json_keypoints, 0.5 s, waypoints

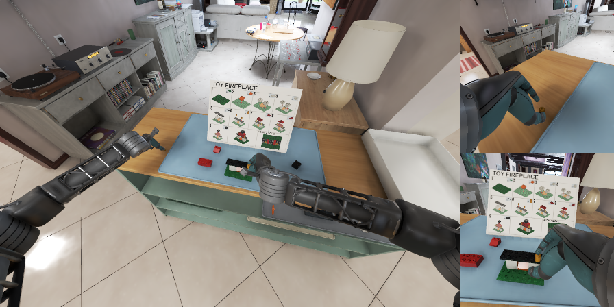R 593 19 90, 22 46 -86, 96 -24 12, 19, tips 15 23 125, 15 71 126, 6 44 74, -10 40 66. L 659 466 41, 37 -23 -90, -51 -86 1, 16, tips 15 -25 124, 15 -68 126, 7 -44 74, -10 -40 66. Base. Camera 235 16 616, 61 13 -78, 21 -98 0
{"right": {"points": [566.1, -35.9, 193.6, 573.6, 23.4, 87.8, 611.4, 14.2, 92.5], "thumb": [15.3, 23.1, 124.6], "index": [14.8, 70.9, 125.6], "middle": [6.2, 43.8, 74.1], "ring": [-9.8, 40.4, 66.1]}, "left": {"points": [614.1, 493.7, 148.9, 649.6, 450.7, 41.1, 667.7, 481.6, 40.7], "thumb": [15.3, -25.1, 124.2], "index": [15.5, -67.9, 125.7], "middle": [6.6, -43.9, 74.1], "ring": [-9.9, -39.8, 65.8]}, "base": [0.0, 0.0, 0.000]}

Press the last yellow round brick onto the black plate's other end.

{"right": {"points": [566.4, -36.4, 194.9, 571.7, 22.7, 88.7, 609.9, 13.3, 92.7], "thumb": [15.5, 23.2, 124.6], "index": [12.9, 70.6, 125.4], "middle": [6.3, 44.0, 73.3], "ring": [-9.8, 40.1, 65.7]}, "left": {"points": [618.1, 491.2, 128.2, 656.4, 453.2, 20.4, 668.5, 473.3, 20.1], "thumb": [15.4, -32.5, 124.3], "index": [16.5, -56.2, 125.8], "middle": [6.6, -43.9, 74.9], "ring": [-9.8, -40.0, 66.7]}, "base": [-0.5, 0.0, 0.000]}
